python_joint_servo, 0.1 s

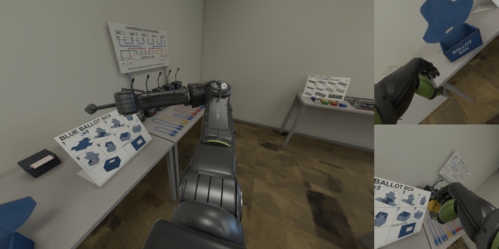R joints -4 106 11 119 35 -75 88, 478 -516 347, 42 -40 -82, 58 -58 58, 32, tips 15 23 124, 21 70 125, 4 70 125, -12 64 122, -28 66 109. L joints 17 48 -5 126 54 -77 9, 453 254 149, 18 -7 -98, -89 42 -19, 31, tips 15 -24 124, 21 -70 125, 4 -71 125, -13 -71 122, -28 -73 109. Torso joints 362. Base. Head -74 32. Camera 44 -86 594, 24 -82 -52, -96 -28 0
right.servo_j([-0.073, 1.854, 0.193, 2.077, 0.615, -1.314, 1.533])
right.gripper.move(0.032)
right.move_thumb(0.015, 0.023, 0.124)
right.move_index(0.021, 0.070, 0.125)
right.move_middle(0.004, 0.070, 0.125)
right.move_ring(-0.012, 0.064, 0.122)
right.move_little(-0.028, 0.066, 0.109)
left.servo_j([0.304, 0.843, -0.086, 2.196, 0.946, -1.348, 0.152])
left.gripper.move(0.031)
left.move_thumb(0.015, -0.024, 0.124)
left.move_index(0.021, -0.070, 0.125)
left.move_middle(0.004, -0.071, 0.125)
left.move_ring(-0.013, -0.071, 0.122)
left.move_little(-0.028, -0.073, 0.109)
torso.move(0.362)
base.move(0.000, 0.000, 0.000)
head.move(-1.289, 0.551)

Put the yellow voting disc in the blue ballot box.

right.servo_j([-0.076, 1.856, 0.194, 2.076, 0.616, -1.313, 1.535])
right.gripper.move(0.017)
right.move_thumb(0.016, 0.036, 0.122)
right.move_index(0.021, 0.061, 0.123)
right.move_middle(0.005, 0.065, 0.124)
right.move_ring(-0.012, 0.065, 0.122)
left.servo_j([0.304, 0.842, -0.087, 2.196, 0.945, -1.348, 0.152])
left.move_thumb(0.015, -0.025, 0.124)
left.move_middle(0.004, -0.070, 0.125)
left.move_little(-0.027, -0.073, 0.109)
base.move(0.032, 0.050, -0.093)
